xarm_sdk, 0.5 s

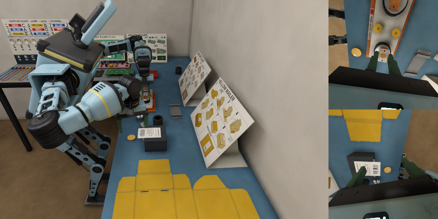R 398 -394 167, -1 -1 -100, -96 -27 1, 102. L 441 41 110, 1 0 -100, 100 -1 1, 27. Base. Camera 485 -1066 700, 6 83 -55, 100 -7 1
right.set_servo_cartesian([397.7, -393.5, 167.5, 179.4, -0.3, -74.6])
right.set_gripper_position(785)
left.set_servo_cartesian([441.4, 40.6, 109.6, 179.5, 0.0, 89.6])
left.set_gripper_position(207)
base.move(0.0, 0.0, 0.0)

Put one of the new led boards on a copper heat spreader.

right.set_servo_cartesian([397.7, -393.7, 167.4, 179.4, -0.2, -74.6])
left.set_servo_cartesian([439.9, 36.0, 101.4, 179.6, -0.1, 89.6])
left.set_gripper_position(0)
base.move(0.1, 0.0, 0.0)
